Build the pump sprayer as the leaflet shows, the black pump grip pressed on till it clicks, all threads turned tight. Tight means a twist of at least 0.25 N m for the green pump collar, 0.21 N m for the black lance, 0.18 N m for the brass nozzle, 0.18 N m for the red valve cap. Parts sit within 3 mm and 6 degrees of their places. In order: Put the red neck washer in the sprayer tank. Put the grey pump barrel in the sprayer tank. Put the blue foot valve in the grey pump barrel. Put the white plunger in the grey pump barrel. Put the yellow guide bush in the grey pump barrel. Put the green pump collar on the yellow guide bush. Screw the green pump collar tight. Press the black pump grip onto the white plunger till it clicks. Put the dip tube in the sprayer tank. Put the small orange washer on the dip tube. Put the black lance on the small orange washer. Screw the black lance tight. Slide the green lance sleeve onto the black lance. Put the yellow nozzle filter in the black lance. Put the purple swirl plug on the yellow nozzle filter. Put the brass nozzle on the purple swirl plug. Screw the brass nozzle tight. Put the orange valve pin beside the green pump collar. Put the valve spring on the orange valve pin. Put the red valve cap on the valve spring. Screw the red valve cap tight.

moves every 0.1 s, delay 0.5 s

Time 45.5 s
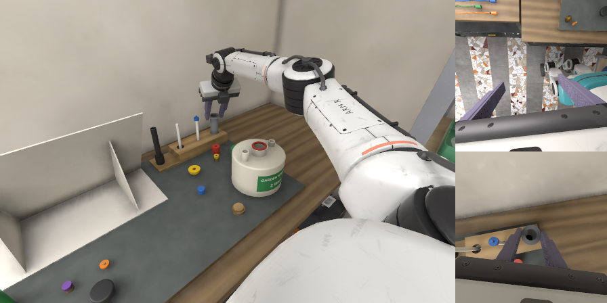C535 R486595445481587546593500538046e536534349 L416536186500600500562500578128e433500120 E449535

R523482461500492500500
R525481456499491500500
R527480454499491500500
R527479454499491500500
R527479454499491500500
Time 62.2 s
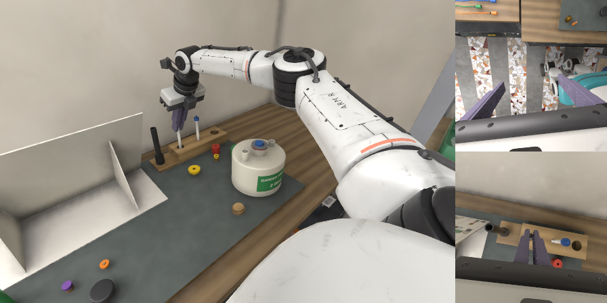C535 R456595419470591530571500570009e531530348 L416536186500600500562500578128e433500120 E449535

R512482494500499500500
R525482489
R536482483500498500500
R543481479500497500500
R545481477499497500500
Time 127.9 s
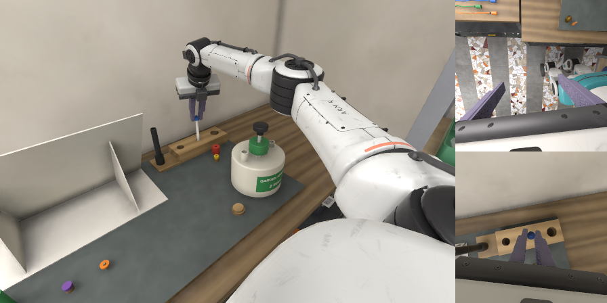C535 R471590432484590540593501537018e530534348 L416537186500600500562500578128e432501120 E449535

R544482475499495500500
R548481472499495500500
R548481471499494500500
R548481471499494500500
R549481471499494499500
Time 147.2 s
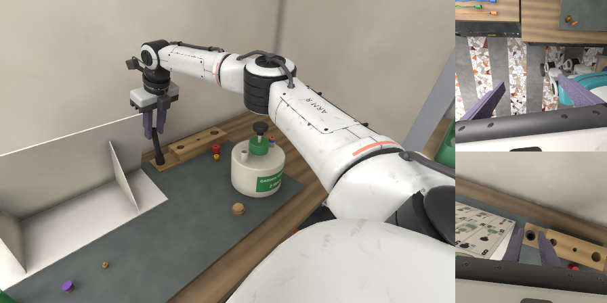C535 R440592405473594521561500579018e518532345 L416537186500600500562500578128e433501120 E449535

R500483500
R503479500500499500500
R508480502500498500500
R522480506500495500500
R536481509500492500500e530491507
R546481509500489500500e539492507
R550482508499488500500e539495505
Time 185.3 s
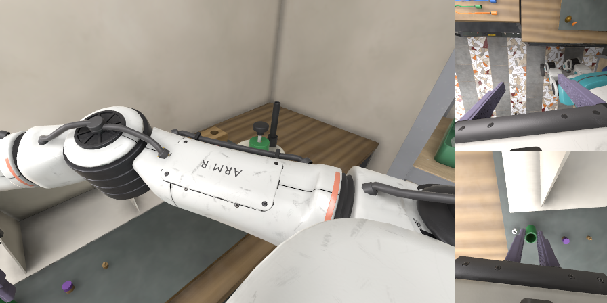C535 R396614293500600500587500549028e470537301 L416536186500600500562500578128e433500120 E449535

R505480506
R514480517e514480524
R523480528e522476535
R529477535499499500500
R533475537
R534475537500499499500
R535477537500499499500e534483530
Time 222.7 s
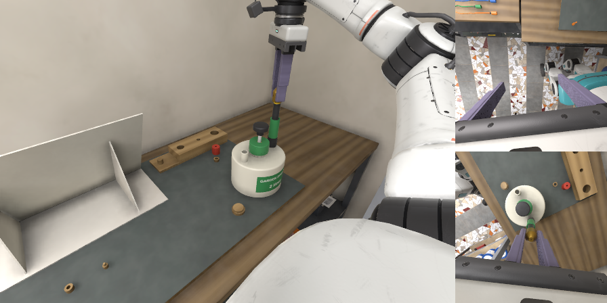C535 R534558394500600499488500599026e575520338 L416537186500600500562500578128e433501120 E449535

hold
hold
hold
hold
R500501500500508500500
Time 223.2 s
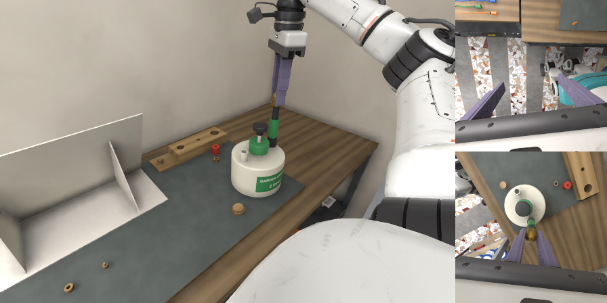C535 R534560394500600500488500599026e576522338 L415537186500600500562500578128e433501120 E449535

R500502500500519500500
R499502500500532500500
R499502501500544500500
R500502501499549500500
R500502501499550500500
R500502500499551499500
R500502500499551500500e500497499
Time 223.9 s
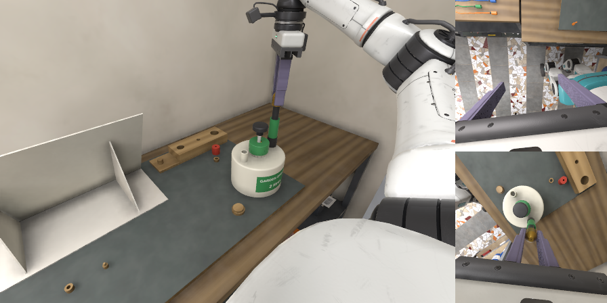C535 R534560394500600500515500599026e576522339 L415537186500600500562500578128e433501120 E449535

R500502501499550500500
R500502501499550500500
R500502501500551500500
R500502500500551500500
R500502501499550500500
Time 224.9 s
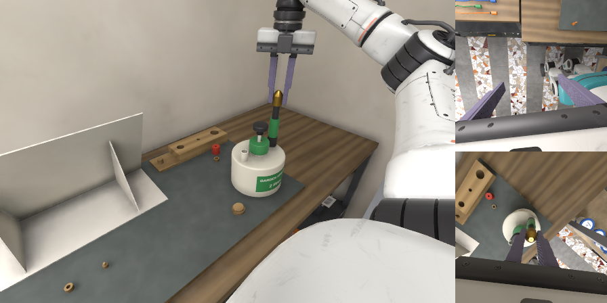C535 R534560393500600500594500465026e576522339 L416536186500600500562500578128e433500120 E449535

R501501501499550500500
R501501500499551500500
R500501500499551500500
R500501500499547500500
R500501500499529500500
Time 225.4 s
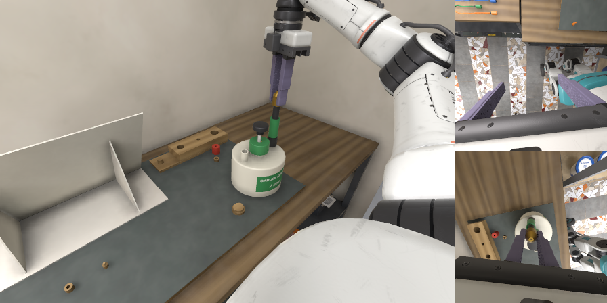C535 R534560394500600500518500402026e576523339 L416536186500600500562500578128e433500120 E449535

hold
hold
R501501500499500500500
R501502500499500500510
R500502499499500500508
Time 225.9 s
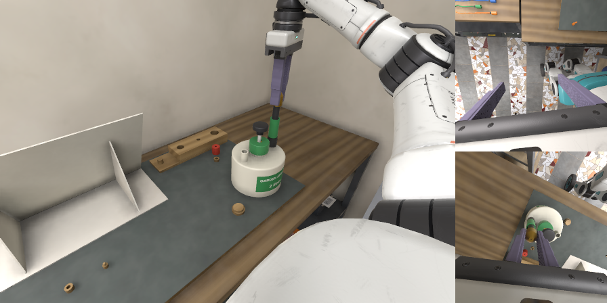C535 R534560394499600500443500418026e575524339 L416536186500600500562500578128e433501120 E449535

hold
R501501500
Re501497498
hold
R499499500500496500500
R499500500500477500500
R500500500500456500500
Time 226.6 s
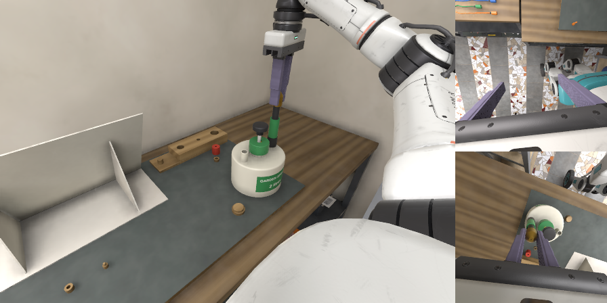C535 R534560394500600500440500420034e575524339 L416536186500600500562500578128e433501120 E449535

R501501500500446501500
R500500500500445501500e501499499
R500500500501445500500
R500499500501444500500
R500500500500444500500
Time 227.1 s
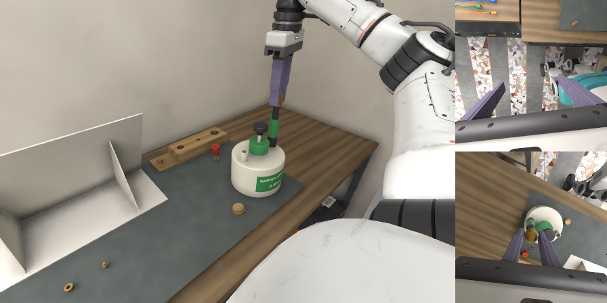C535 R534560394500600499452499412034e575523339 L416536186500600500562500578128e433501120 E449535

R500500500500444500500e500498500
R500501500500444500500
R500500500500445500500
R500500500500445500500
R500500500500444500500e500498499
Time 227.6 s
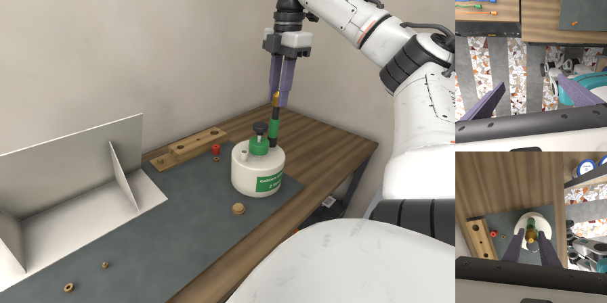C535 R534560394500600500550500413034e576524339 L416536186500600500562500578128e433501120 E449535

R500500500500444500500
R500499500500444500500
R500500500500445500500
R500501500500445500500
R500500500500444500500e501499499
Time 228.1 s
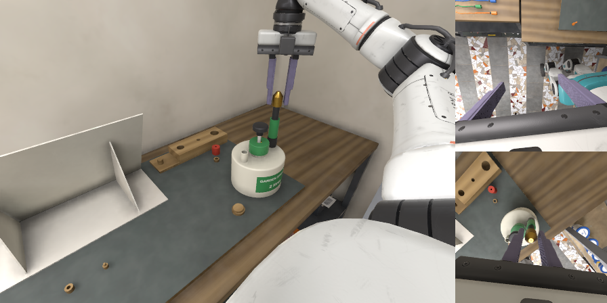C535 R534561394500600500600500500034e575524339 L415537186500600500562500578128e433501120 E449535

R500500500500444501500
R500500500500444501500
R500501500500445500500
R500500500501445500500e501498499
R500500500501444500500
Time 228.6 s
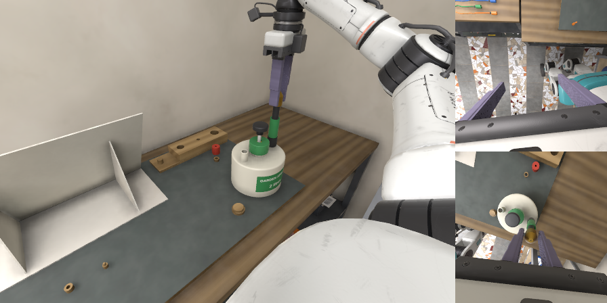C535 R534560394500600500550500586034e575524339 L416536186500600500562500578128e433500120 E449535

R500499500500444501500
R500500500500444500500
R500500500500444500500
R500500500500447500500e501499499
R500499500500460501500
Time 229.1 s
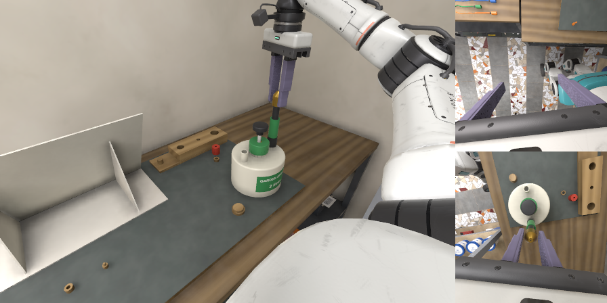C535 R534561393500600500451500587034e576524339 L416536186500600500562500578128e433501120 E449535

R500498499500474501466
R500499499500488500500
R500499500
hold
R500500500500500500500
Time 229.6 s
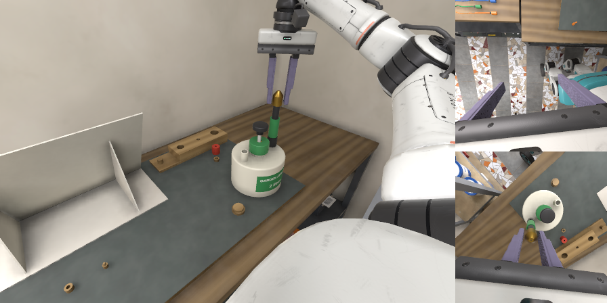C535 R534560393500600499400500502034e575524339 L416536186500600500562500578128e433500120 E449535

hold
R500500500500501500500
R500501500500508500500
R500503500500518500500
R500503500500534500500
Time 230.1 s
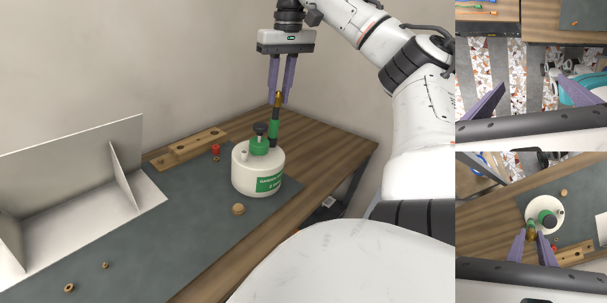C535 R534560393500600499402499478026e575524339 L416537186500600500562500578128e433501120 E449535

R500503500500548500500e502500499
R500503500500555500500
R500503500500556499500
R501503500499556499500
R501503500499556500500e501498499
R501503500499556500500
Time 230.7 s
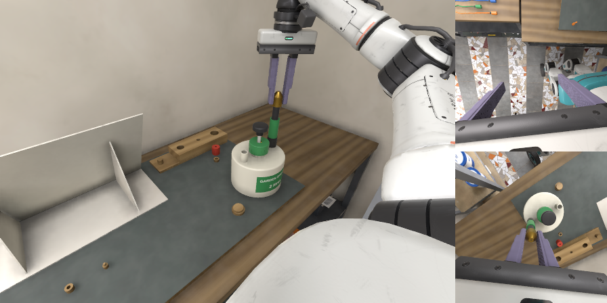C535 R534560393499600500400499506026e575525339 L415537186500600500562500578128e433501120 E449535

R501503500499556499500
R501503500499557499500
R501503500499557500500
R501503500499556500500
R501502499499556500500e501498500
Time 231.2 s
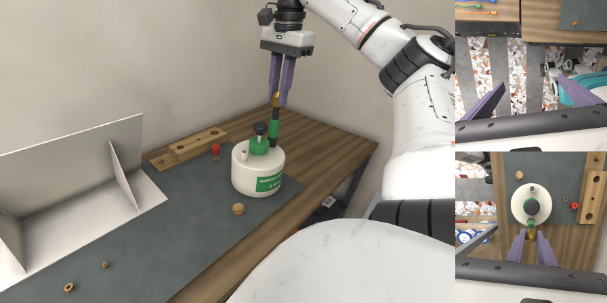C535 R534560394499600500454499589026e576524339 L416536186500600500562500578128e433500120 E449535

R501502499499556500500
R501502499499556500500
R500502499499556500500
R500502499499556500500e499498500
R500502499499556500500
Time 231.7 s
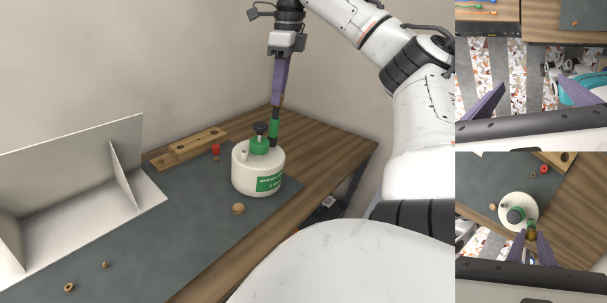C535 R534560394500600501553500585026e576524339 L416536186500600500562500578128e433500120 E449535

R500502499499556500500
R500502499499556501500
R500502499499556501500e501500500
R500502499499556500500
R500502499499556500500
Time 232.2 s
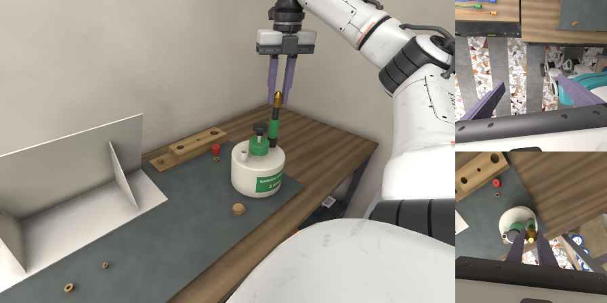C535 R534560394500600501600500496026e576524339 L415537186500600500562500578128e433501120 E449535

R500502499499556500500e501499499
R500502500499556500500
R500502500499555500500
R500502500499552500500
R500502500499533500500
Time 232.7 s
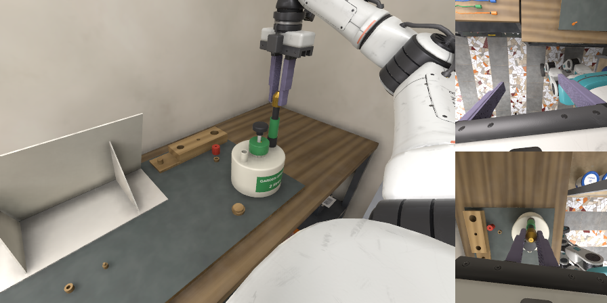C535 R534560394500600500546500411026e576524339 L416537186500600500562500578128e433501120 E449535

hold
hold
hold
R500502500499500500510
R500502500500500500508
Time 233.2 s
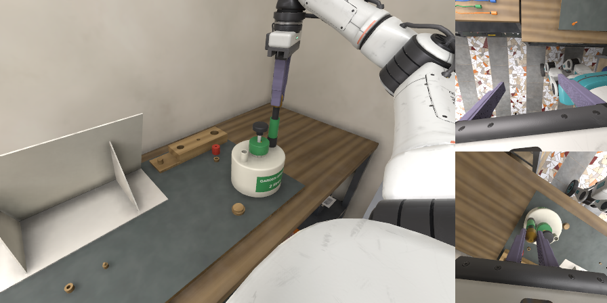C535 R534560394500600500449500414026e576524339 L416537186500600500562500578128e433501120 E449535

hold
hold
R500500500499487501500
R500499500499465501500e500497499
R500500500500450500500
R499500500501445500500
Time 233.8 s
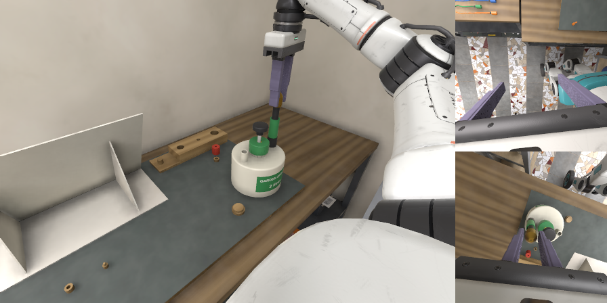C535 R534561393500600500440500420036e576524339 L416537186500600500562500578128e433501120 E449535

R500500500500444500500
R500500500500444500500e500498499
R500500500500444500500
R500499500500444500500
R500500500500445500500
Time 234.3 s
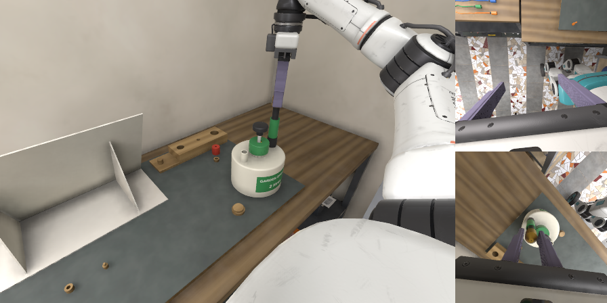C535 R534561393500600499490499400034e576524339 L415537186500600500562500578128e433501120 E449535

R500500500500445501500e501499499
R500500500500444500500
R500500500500444500500
R500501500500445500500
R500500500500445500500
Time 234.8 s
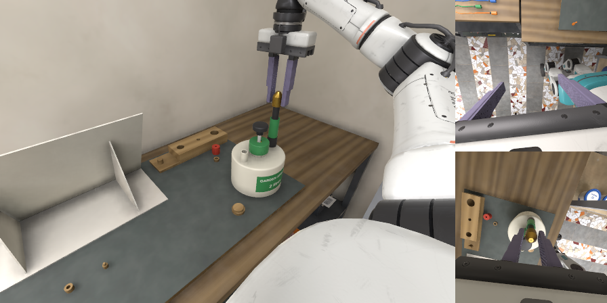C535 R534560393500600499581500442034e575524339 L416536186500600500562500578128e433501120 E449535

R500500500500444500500e501500499
R500500500500444501500
R500500500500444501500
R501500500501445500500e502499499
R500500500501445500500
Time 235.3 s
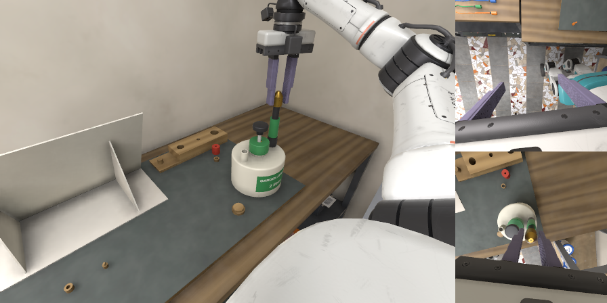C535 R534560393500600499591500541034e575524339 L416536186500600500562500578128e433500120 E449535

R500500500500444500500
R500501500500444500500
R500500500500444500500
R500500500500444501500e501498499
R500500500500445501500
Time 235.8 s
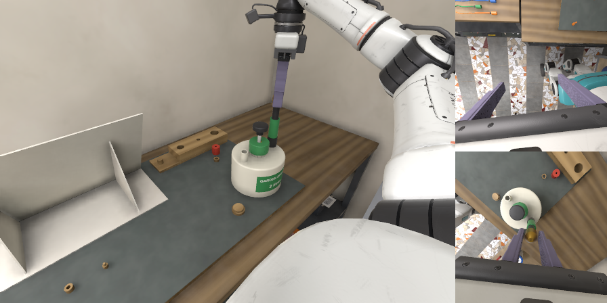C535 R534561393500600500511500599034e576524339 L416537186500600500562500578128e433501120 E449535

R500499500501445500500
R500500500501444500500
R500500500500452500500
R500499500500467500500
R499498500500482500466e500495498
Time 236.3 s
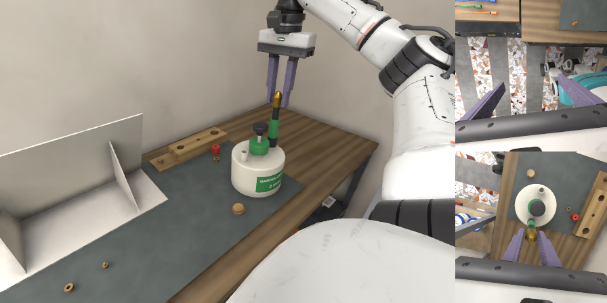C535 R534561393499600499414500550034e576524339 L416537186500600500562500578128e433501120 E449535

R500498500500493500500
R500499500
hold
R500500500500504500500
R500502500500512500500
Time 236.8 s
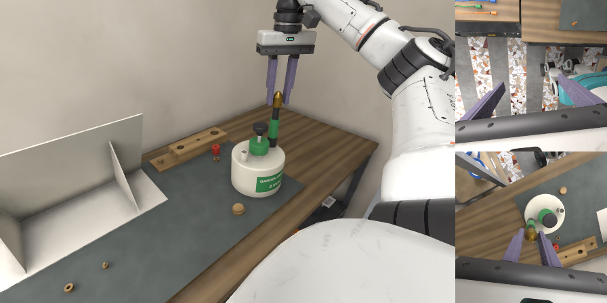C535 R534560393500600500402500481034e575525339 L415537186500600500562500578128e433501120 E449535

R500503500500526500500
R500503500500542500500
R500503500500552500500
R500503500500556500500
R500503500500557500500e502500499
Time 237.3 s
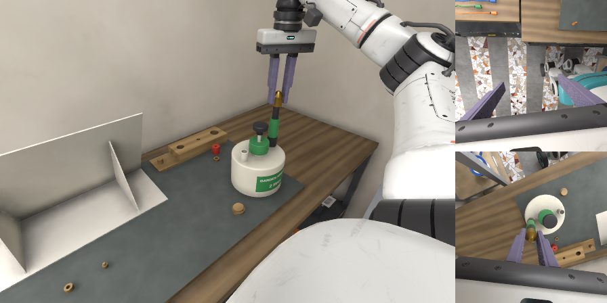C535 R534560393500600500402500482026e575523339 L416536186500600500562500578128e433500120 E449535

R500503500500556500500
R500503500500556500500
R500503500499556500500
R500502500499556500500e501499499
R500502500499557500500
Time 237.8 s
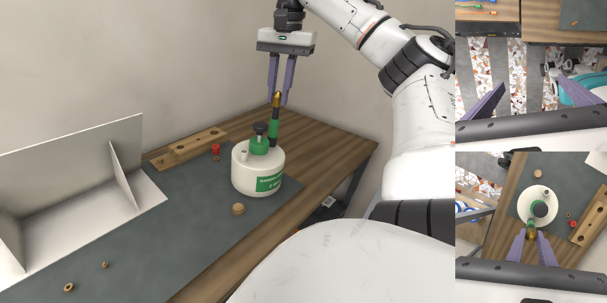C535 R534560393500600500422500562026e575524339 L416536186500600500562500578128e433500120 E449535

R500502499499557500500
R500502499499556500500
R500502499499555500500e500498500
R500502499499555500500
R500502499499556500500
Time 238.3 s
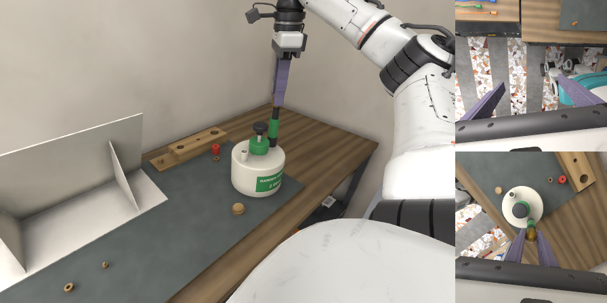C535 R534560394500600500514500599026e576524339 L416536186500600500562500578128e433501120 E449535

R500502499499556500500
R500502499499556500500
R500502499499556500500e500498499
R500502499499556500500
R500502499499556501500
